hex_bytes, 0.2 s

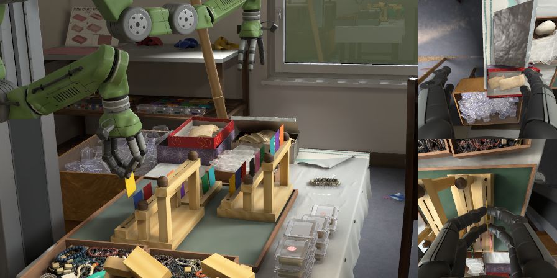R -202 449 1349, 8 99 10, -95 4 32, 0, tips 18 -7 146, 18 5 146, -18 6 146, -18 -6 146. L 137 326 2090, 0 100 0, -35 0 -94, 126, tips 18 74 147, 18 -74 147, -18 -74 147, -18 74 147. Base. Camera 621, -1 27 96, 100 3 0

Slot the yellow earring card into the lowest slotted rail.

8CA80F9138097E27FEFFE800800800800800800800800800800800800800800800800800800000800800800800800800800800800800800800800800800
